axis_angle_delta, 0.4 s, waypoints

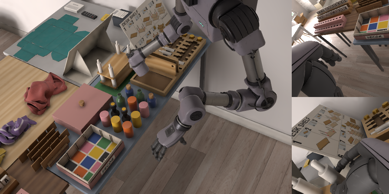R 247 -508 141, 46 -83 -30, -89 -44 -15, 10, tips 15 29 125, 22 64 126, 5 44 63, -12 43 56, -28 40 51. L 333 301 322, -6 7 -100, -99 13 7, 96, tips 15 12 123, 26 -105 124, 5 -106 125, -16 -106 122, -40 -102 103. Base. Camera 564 931 1377, -17 -65 -75, -93 35 -9

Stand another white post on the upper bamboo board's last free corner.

right position: -0.1 0.0 -0.1; rotation: 0.28 -0.20 0.94 0.5; gripper: 1.4; thumb: 0.0 -0.4 0.0; index: 0.0 0.4 0.0; middle: 0.0 0.0 0.0; ring: 0.0 0.0 0.0; little: 0.0 -0.1 0.0
left position: 0.0 0.0 0.0; rotation: -0.20 -0.55 0.81 0.6; thumb: 0.0 0.0 0.0
base: 0.0 0.0 0.0
